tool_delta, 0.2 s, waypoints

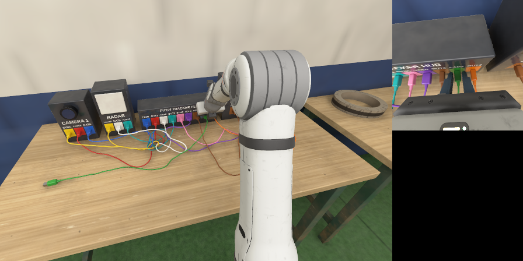R 42 471 724, -16 78 61, 97 0 24, 21. Base. Head -12 38. Camera 530, 0 61 79, 100 0 0

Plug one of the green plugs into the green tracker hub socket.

R500500500500500500504 B500500500 E500500
